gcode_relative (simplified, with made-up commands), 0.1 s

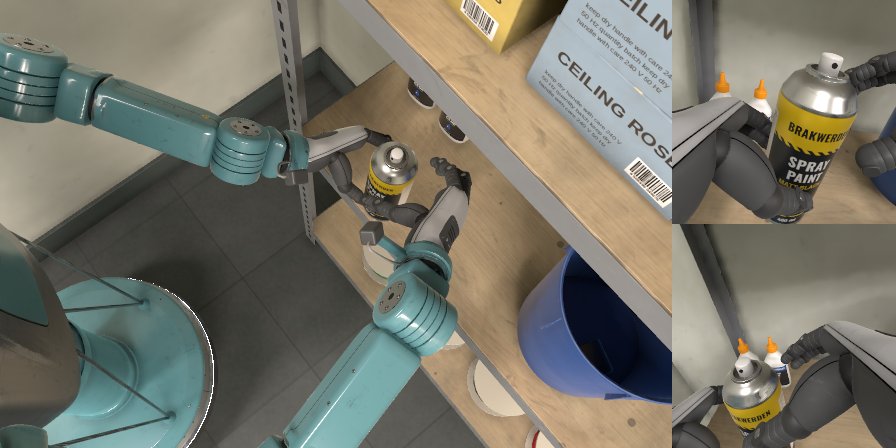R 598 -220 251, 12 77 -63, 99 -15 1, 88, tips 15 -6 124, 21 95 125, 5 99 125. L 597 -180 173, 25 -75 -61, -95 -31 0, 57, tips 13 -12 124, 18 -84 125, 1 -83 125. Camera 331 -403 1018, 20 25 -95, 78 -62 0

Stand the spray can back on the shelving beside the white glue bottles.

T1 G91 G1 X1.3 Y7.3 Z-3.3 A0.0 B0.0 C0.0 S78.7
T1 M100 (thumb) 0.0 1.2 0.4
T1 M100 (index) 0.0 -1.6 0.0
T1 M100 (middle) 0.0 -2.1 0.2
T2 G91 G1 X0.0 Y0.0 Z0.0 A0.0 B0.0 C0.0 S42.1
